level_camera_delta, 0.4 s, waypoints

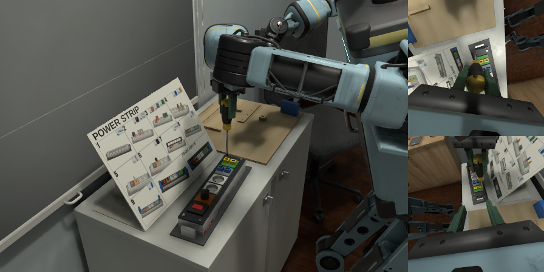R 161 503 1186, -37 62 -70, -89 0 46, 46. L 58 539 1051, 1 100 0, 56 -1 -83, 33. Base. Camera 753, -1 51 86, 100 2 0

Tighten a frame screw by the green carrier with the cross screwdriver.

R500500500501501499500 L499502500500509500467 B500500500
